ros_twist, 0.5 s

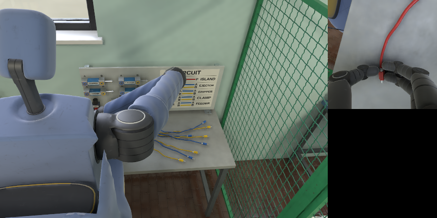R 532 -122 4, 5 -12 -99, 91 41 -1, 8, tips 0 -19 159, 15 8 159, -15 16 160. Base. Camera -428 -253 1289, 73 -11 -68, -11 -99 5

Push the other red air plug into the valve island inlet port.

twist: {linear: {x: 0.000, y: 0.000, z: 0.000}, angular: {x: 0.00, y: 0.00, z: 0.00}}
gripper: {position: 0.000}
thumb: {thumb_x: 0.000, thumb_y: 0.008, thumb_z: -0.003}
index: {index_x: 0.000, index_y: 0.002, index_z: -0.001}
middle: {middle_x: 0.000, middle_y: -0.006, middle_z: -0.004}
cmd_vel: {linear: {x: 0.000, y: 0.000}, angular: {z: 0.000}}
